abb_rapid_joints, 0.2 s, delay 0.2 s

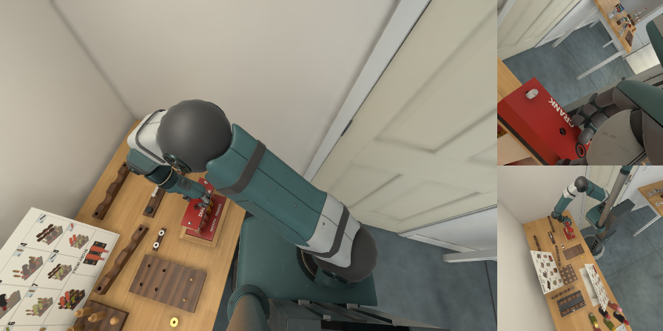R joints -67 49 96 73 164, 219 370 199, -17 3 -99, -17 -99 0, 37, tips 15 19 124, 24 80 126, 6 63 122. Torso joints 798. Base. Head 4 64. Camera 2 179 929, 44 3 -90, 6 -100 0
MoveAbsJ [-67.4,49.1,95.7,73.1,164.0], vmax, fine, tool0;
g_MoveTo 36.9;
Set_thumb [15.4,19.4,124.1];
Set_index [23.7,79.8,126.0];
Set_middle [5.6,62.9,121.7];
Set_torso [798.4];
Set_base [0.0,0.0,0.0];
Set_head [3.7,63.6];

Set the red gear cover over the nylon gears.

MoveAbsJ [-67.6,50.4,95.7,72.0,164.0], vmax, fine, tool0;
g_MoveTo 21.6;
Set_thumb [17.9,43.6,118.0];
Set_index [22.3,61.1,122.9];
Set_middle [5.6,63.1,121.8];
